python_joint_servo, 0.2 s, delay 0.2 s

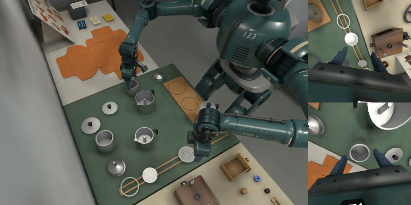R joints 77 43 -84 89 -99 87 -88, 506 -221 869, 0 0 -100, 71 70 0, 80. L joints 109 53 -111 100 100 -83 10, 470 271 961, 0 0 -100, 56 83 0, 70. Torso joints 371. Base. Camera 750 447 1674, -28 -50 -82, -87 49 0
right.servo_j([1.348, 0.744, -1.465, 1.561, -1.734, 1.526, -1.535])
right.gripper.move(0.080)
left.servo_j([1.900, 0.919, -1.937, 1.742, 1.748, -1.443, 0.176])
left.gripper.move(0.070)
torso.move(0.371)
base.move(0.000, 0.000, 0.000)

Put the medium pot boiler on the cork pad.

right.servo_j([1.321, 0.739, -1.476, 1.550, -1.754, 1.494, -1.537])
